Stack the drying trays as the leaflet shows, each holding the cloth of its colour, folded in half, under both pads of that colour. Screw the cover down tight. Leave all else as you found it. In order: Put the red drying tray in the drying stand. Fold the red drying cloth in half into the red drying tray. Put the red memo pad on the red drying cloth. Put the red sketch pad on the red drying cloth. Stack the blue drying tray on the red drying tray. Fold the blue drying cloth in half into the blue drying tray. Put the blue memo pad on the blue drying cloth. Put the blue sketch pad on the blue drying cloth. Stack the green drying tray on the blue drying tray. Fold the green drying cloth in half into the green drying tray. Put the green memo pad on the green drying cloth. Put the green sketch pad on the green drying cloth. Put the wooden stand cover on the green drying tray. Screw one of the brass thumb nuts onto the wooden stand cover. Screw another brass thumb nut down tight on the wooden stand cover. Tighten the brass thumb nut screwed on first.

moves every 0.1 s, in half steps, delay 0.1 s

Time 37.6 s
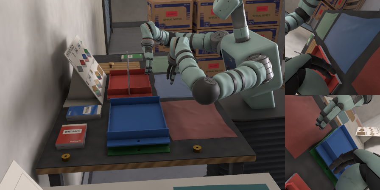C523 R502618600484599499507501400050t512508604i518570605m503570605e533599682 L530620574483599499507500400050t512492604i518430605m503430606e555597482

R498498402500500490500 L530502462500500490500
R499498404500500492500 L532500462500500490500
R499498404498500492500 L532500462500500490500
R498496402498500492500 L532502462500500490500e537502473
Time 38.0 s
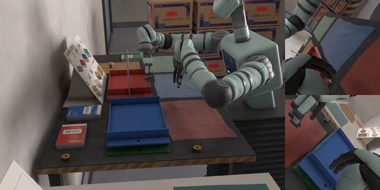C523 R502618578491600500508501400050t512508604i518570605m503570605e527597662 L537621565491600500507500400050t512492604i518430605m503430606e563596474

R499496406498502492500 L531502464500500490500e537504473
R499498416498502492500 L527500467500500490500
R499498431499500494500 L523500474500500492500
R499498451497500497500 L516500482501500494500
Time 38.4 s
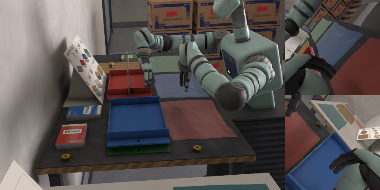C523 R502618558498600501507501400050t512508604i518570605m503570605e526594642 L544622557498600500507500400050t512492604i518430605m503430606e572595468

R500498471497500497500 L512498489
R499498488
hold
L503498503
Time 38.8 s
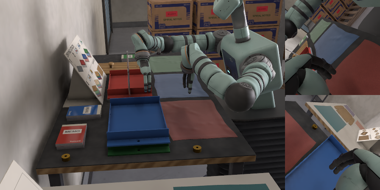C523 R502618551500600500507500400050t512508604i518570605m503570605e527594638 L546622555500600500507500400050t512492604i518430605m503430606e574595467

L502498502
hold
hold
R501496506 L501496504
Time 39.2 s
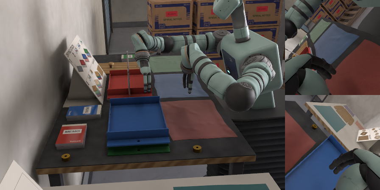C523 R501618551500600500507500400050t512508604i518570605m503570605e527594638 L546622555500600500507500400050t512492604i518430605m503430606e574595467

L501498506
hold
hold
L502496502
